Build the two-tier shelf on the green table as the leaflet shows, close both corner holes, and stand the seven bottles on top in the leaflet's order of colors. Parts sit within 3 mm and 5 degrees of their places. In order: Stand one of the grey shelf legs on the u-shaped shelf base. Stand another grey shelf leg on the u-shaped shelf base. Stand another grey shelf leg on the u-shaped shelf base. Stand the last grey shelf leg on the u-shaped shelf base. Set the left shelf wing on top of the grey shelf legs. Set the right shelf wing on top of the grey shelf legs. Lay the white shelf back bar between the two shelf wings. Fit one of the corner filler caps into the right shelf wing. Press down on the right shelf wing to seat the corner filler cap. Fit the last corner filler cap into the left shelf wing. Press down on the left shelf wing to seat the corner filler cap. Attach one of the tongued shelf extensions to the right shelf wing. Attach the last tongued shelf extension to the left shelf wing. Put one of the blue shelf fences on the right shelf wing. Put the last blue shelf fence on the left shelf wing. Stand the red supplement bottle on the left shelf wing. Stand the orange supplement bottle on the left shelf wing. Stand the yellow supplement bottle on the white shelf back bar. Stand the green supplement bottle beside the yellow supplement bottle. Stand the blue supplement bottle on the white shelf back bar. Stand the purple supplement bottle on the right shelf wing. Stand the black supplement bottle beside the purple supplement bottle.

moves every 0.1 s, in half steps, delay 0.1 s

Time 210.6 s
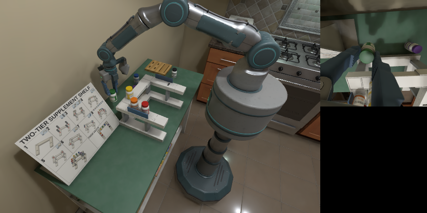C546 R442666438500600500574500567034e520547430

R537452503500540497500
R536456502498538499500
R537458502500538500500
R537460504500540500500
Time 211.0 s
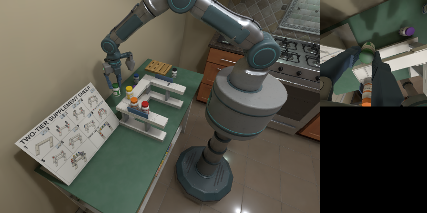C546 R449657439500600500590500543034e525536430

R538464504501540498500
R537466504499540497500
R537470503498538499500
R536474504500538500500
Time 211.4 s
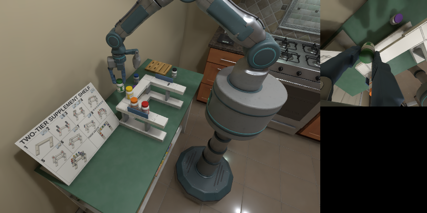C546 R456651439501600499599500516034e530527430

R536480505500538500500
R536484505500540498500
R536486504500540498500
R536490504500540500500
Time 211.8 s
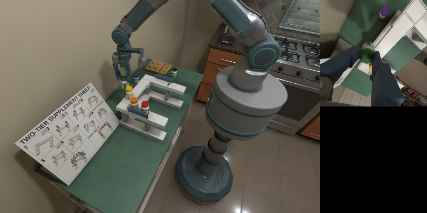C546 R462648440501600500599499487034e534522430

R537492503500538500500
R537494502500538500500
R537494504500538500500
R536496504500538500500
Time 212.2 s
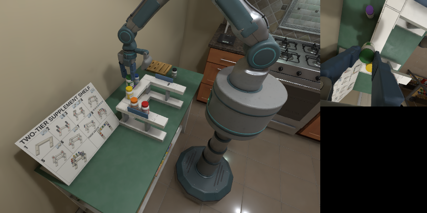C546 R469647441500600500592500460034e538517431

R535500504499536498500
R530508502499534498500
R524522502500526500500
R517528503500516500500
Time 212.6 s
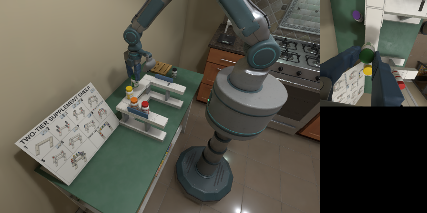C546 R475650441501600500580499440034e540516431

R510520503
hold
R503498500
hold
